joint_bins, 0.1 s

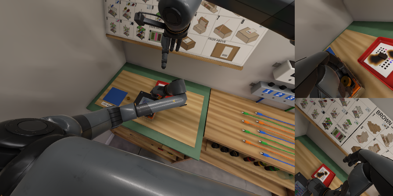R joints 96 44 -62 101 -111 94 -105, 502 50 454, 0 0 -100, 100 0 0, 96, tips 17 -13 122, 29 106 123, 6 107 125, -18 107 121. L joints 35 8 -53 79 2 -114 123, 544 62 104, 0 0 -100, -32 -95 0, 35, tips 17 -21 123, 26 -72 124, 6 -72 125, -13 -40 66. Torso joints 769. Base. Head 16 56. Camera 118 20 712, 54 15 -83, 28 -96 0

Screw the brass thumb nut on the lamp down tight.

128 128 128 128 128 128 128 255 128 128 128 128 128 128 128 128 128 128 128 128 128 128 128 128 128 128 128 61 128 128 128 128 128 128 128 128 128 128 128 128 128 128 128 128 128 128
